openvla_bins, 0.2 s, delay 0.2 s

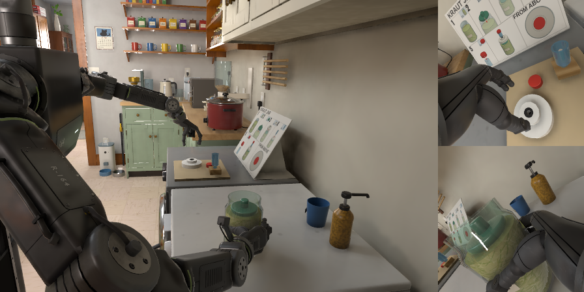R 69 205 759, -22 -9 97, 97 -4 22, 81, tips 13 -17 100, 18 93 102, 4 90 105, -11 89 102, -24 85 87. L -127 -14 1349, 0 98 19, -87 9 -49, 62, tips 13 -2 105, 20 -76 106, 6 -76 105, -8 -34 56, -18 -33 50. Base. Camera 1324, 2 -96 -26

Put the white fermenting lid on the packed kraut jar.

128 128 128 128 128 128 253 128 128 128 128 128 128 128 128 128 128 128 128 128 128 128 128 129 129 128 128 128 195 128 128 128 128 128 128 128 128 128 128 128 128 128 128 128 128 128 128
